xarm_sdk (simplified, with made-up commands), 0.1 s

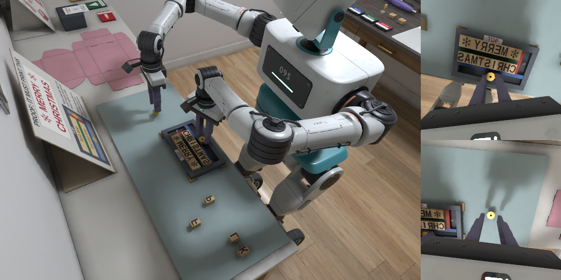R 445 -296 864, 0 0 -100, -2 -100 0, 38. L 347 -91 847, 0 0 -100, 42 -91 0, 24. Base. Camera 693 503 1626, -35 -56 -75, -88 47 7
right.set_servo_cartesian([445.5, -296.3, 864.1, 180.0, -0.1, -1.2])
right.set_gripper_position(250)
left.set_servo_cartesian([347.4, -91.0, 846.5, 179.8, 0.0, 24.7])
left.set_gripper_position(157)
base.move(0.0, 0.0, 0.0)

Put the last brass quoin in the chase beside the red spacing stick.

right.set_servo_cartesian([445.5, -296.4, 863.9, 180.0, -0.1, -1.2])
left.set_servo_cartesian([347.1, -89.0, 846.5, 179.8, 0.0, -0.8])
left.set_gripper_position(130)
base.move(0.0, -0.1, 0.0)
